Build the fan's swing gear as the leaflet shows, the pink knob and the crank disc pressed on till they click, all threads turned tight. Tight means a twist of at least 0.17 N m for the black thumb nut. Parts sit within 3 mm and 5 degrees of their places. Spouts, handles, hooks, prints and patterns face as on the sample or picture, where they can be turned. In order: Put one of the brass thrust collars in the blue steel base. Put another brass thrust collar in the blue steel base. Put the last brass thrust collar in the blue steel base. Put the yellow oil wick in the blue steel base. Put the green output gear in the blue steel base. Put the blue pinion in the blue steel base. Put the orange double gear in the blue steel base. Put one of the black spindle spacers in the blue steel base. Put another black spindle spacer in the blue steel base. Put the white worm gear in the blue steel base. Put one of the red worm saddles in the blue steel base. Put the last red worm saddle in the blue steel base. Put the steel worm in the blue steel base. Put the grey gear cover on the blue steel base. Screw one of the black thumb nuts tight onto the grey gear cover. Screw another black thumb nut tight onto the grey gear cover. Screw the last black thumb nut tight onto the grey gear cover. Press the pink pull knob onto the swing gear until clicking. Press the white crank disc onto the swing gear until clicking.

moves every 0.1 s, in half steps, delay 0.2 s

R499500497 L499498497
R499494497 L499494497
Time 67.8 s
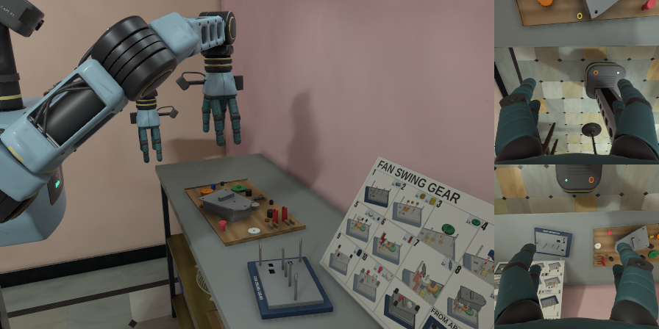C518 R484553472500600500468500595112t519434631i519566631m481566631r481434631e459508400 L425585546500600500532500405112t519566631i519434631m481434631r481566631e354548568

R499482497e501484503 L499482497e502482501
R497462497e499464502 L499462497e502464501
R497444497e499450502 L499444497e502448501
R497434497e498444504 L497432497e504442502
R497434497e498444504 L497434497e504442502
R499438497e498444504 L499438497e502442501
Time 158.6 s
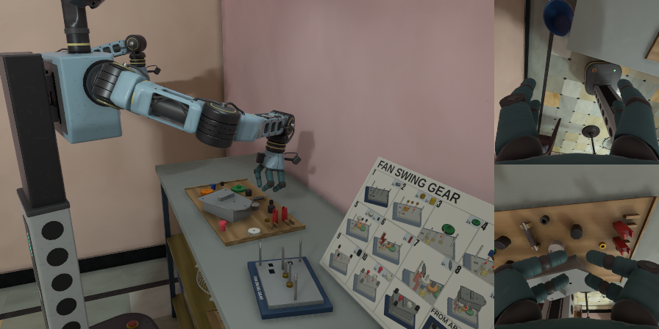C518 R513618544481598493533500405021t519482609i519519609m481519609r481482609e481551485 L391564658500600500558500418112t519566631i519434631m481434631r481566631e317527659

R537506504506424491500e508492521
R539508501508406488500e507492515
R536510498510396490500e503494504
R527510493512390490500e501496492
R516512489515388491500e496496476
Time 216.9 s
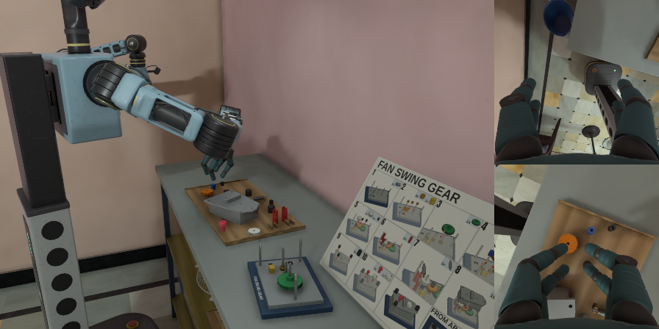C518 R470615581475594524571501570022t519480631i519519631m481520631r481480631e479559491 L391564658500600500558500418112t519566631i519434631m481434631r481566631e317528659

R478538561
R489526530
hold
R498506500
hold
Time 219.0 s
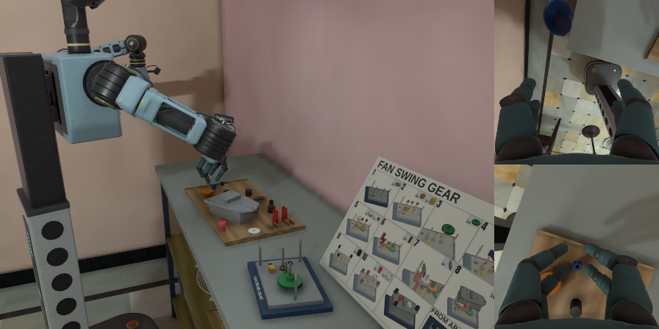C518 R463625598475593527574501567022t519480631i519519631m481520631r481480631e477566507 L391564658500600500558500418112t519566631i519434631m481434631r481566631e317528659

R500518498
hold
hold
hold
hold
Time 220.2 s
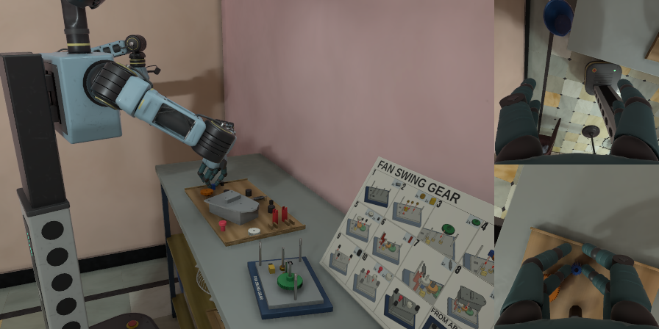C518 R464629599475593528574500567012t519486631i519515631m481514632r481485631e476567507 L391564658500600500558500418112t519566631i519434631m481434631r481566631e317528659

Rt500505500i500496500
Rt500505500i500496500
Ri500496500
Ri500495500
Rt500502499i500498499m500497499r500504499
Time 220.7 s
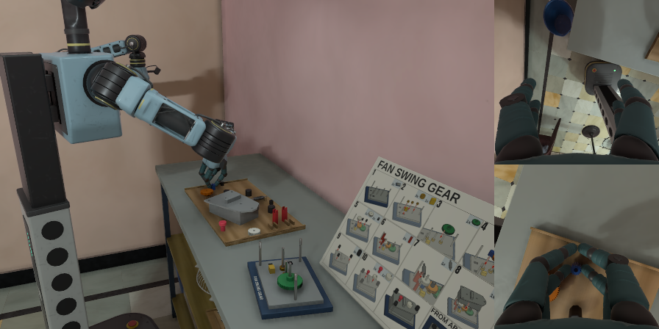C518 R464629599475593528574500567000t519494631i519509631m481514631r481484632e476567507 L391564658500600500558500418112t519566631i519434631m481434631r481566631e317528659

R499494496t500504498i500495498m500494498r500507498
R499482496r500506498
R503466485i500495498m500494498r500506498
R512448463
R523440435
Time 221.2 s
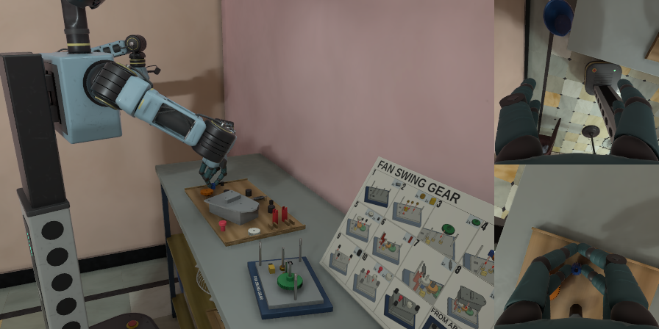C518 R463628598475593528574500567000t519495631i519508631m481513631r481486631e476567507 L391564658500600500558500418112t519566631i519434631m481434631r481566631e317528659

R534440405
R542446383500500500500
R548454370500500500500e501450378
R550462365i500496498e493442377
R549468363
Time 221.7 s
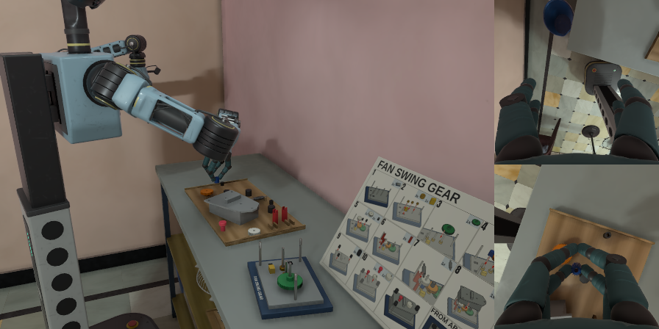C518 R469617583475593528575500566000t519495631i519508631m481513631r481486631e479562494 L391564658500600500558500418112t519566631i519434631m481434631r481566631e317528659

R549474363
R551476361
R551478361
R550480359t500503499
R550484359
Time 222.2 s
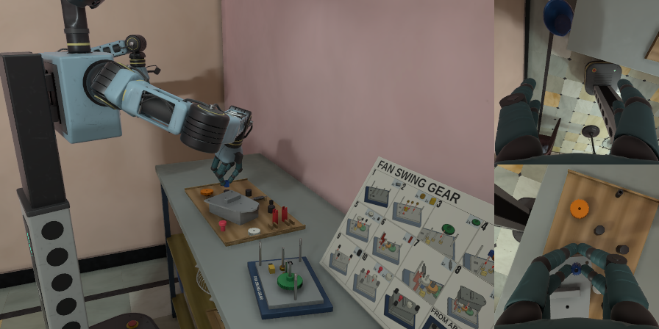C518 R479611557476593529575499566000t519496631i519508631m481513631r481486631e475550470 L391564658500600500558500418112t519566631i519434631m481434631r481566631e317527659

R551486361
R551486361i500496498
R551488361t500502498
R551488361
R551490361
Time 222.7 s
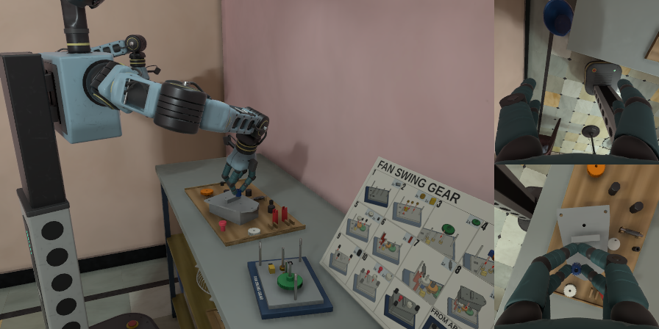C518 R490608529475593529575499566000t519496631i519508631m481513631r481486631e465535453 L391564658500600500558500418112t519566631i519434631m481434631r481566631e317527659

R551492361t500502499
R551492361
R551494363
R549496362e484490491
R549498362i500497498e491502493
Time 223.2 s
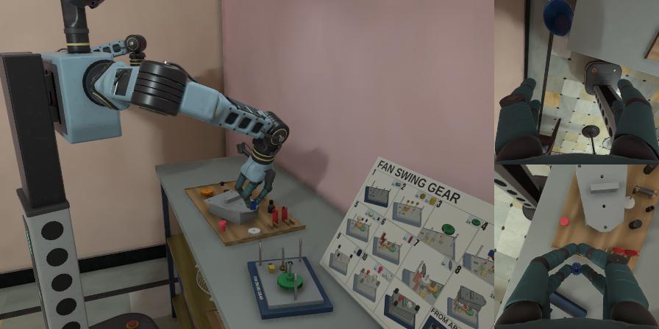C518 R501606502475593529575500566000t519495630i519508631m481513631r481486631e457525446 L391564658500600500558500418112t519566631i519434631m481434631r481566631e317527659

R549500361
R550504365
R548508370i500497499
R539514388
R530518414
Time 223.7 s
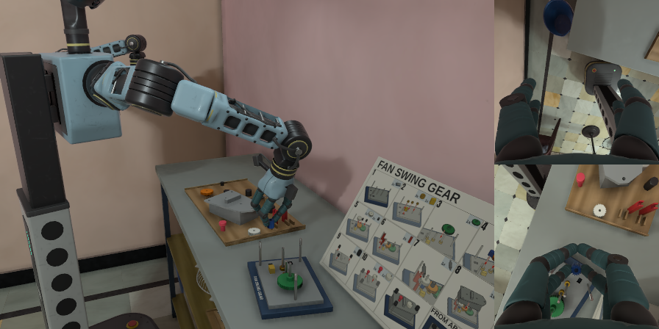C518 R511606474475592529575499566000t519495630i519508630m481513631r481486631e455524445 L391564658500600500558500418112t519566631i519434631m481434631r481566631e317528659

R517516446
R509510472
hold
hold
R498500500
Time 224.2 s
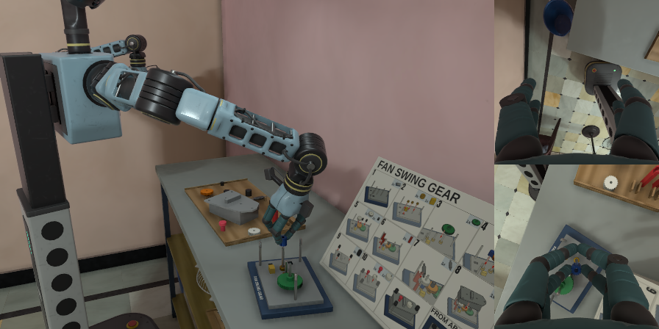C518 R516609460475593529575500567000t519495630i519508630m481513631r481486631e459529447 L392564658500600500558500418112t519566631i519434631m481434631r481566631e317528659

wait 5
R496498501
R496498503
hold
hold
Ri500496499
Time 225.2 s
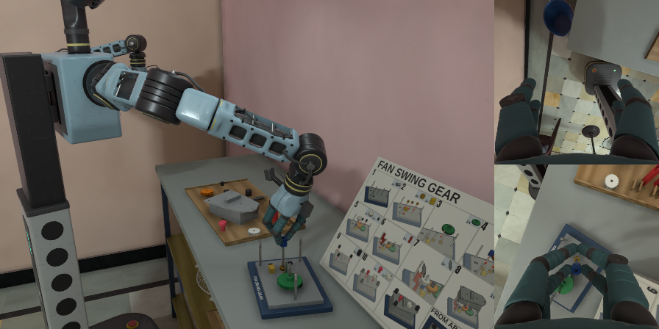C518 R516609460475593528575500567000t519495630i519508630m481513631r481486631e459529447 L392564658500600500558500418112t519566631i519434631m481434631r481566631e317528659

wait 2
R496502501
R496504503
R496506503
R498506500
R498506500
R498506500
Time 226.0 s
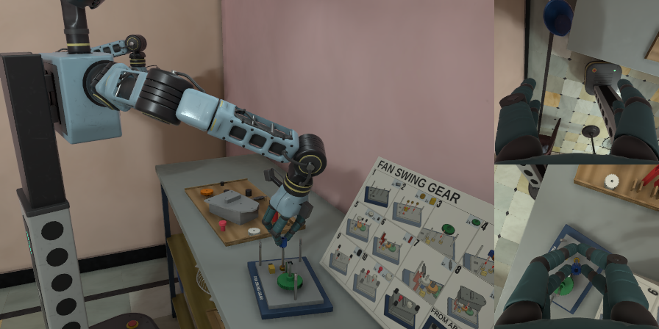C518 R516610460475593528575500567000t519495630i519508631m481513631r481486631e459529447 L392564658500600500558500418112t519566631i519434631m481434631r481566631e317528659

R498508500
R498510500
R498516500
R498524500
R498536498
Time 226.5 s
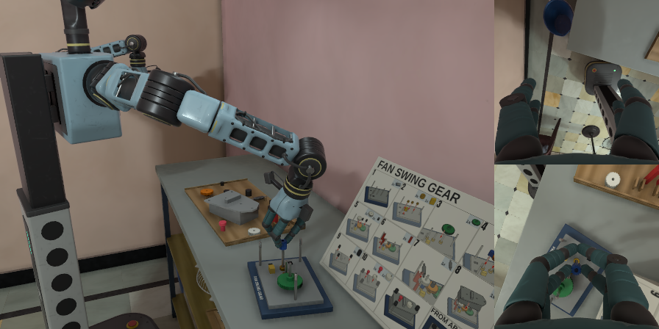C518 R516611460475593528575500567000t519495630i519508631m481513631r481486631e460530448 L392564658500600500558500418112t519566631i519434631m481434631r481566631e317528659

R498546498
R498548500
R498542500
R496530501
R496520501
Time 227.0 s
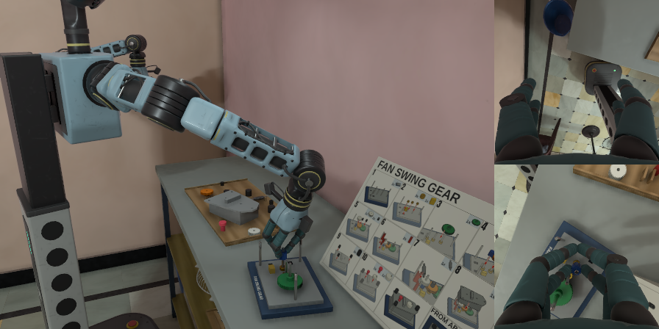C518 R516619460475593528575500566000t519495630i519508631m481513631r481486631e462533449 L392564658500600500558500418112t519566631i519434631m481434631r481566631e317528659

Ri500497498
R498504500
hold
Ri500497499
hold
